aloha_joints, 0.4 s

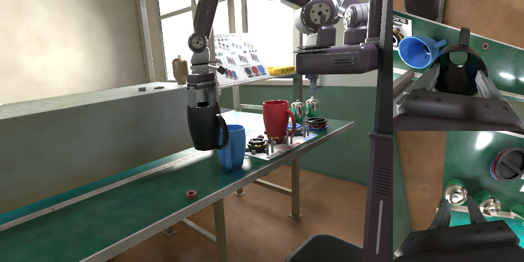R joints 42 66 18 56 0 41 -63, 437 -531 934, -1 1 -100, -35 94 1, 40. L joints 46 47 -1 115 0 20 -42, 321 463 1020, 0 0 -100, -8 100 0, 86. Torso joints 868. Base. Camera -418 1100 1197, 75 -61 -25, -64 -76 -9
[0.811, 0.814, -0.022, 2.003, -0.007, 0.343, -0.725, 0.92, 0.740, 1.148, 0.307, 0.974, 0.003, 0.722, -1.099, 0.42, 0.868, 0.000, 0.000, 0.000]

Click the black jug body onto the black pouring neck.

[0.665, 0.608, -0.011, 2.179, -0.011, 0.365, -0.591, 0.94, 0.740, 1.151, 0.305, 0.972, 0.003, 0.724, -1.099, 0.42, 0.868, 0.000, 0.000, 0.000]
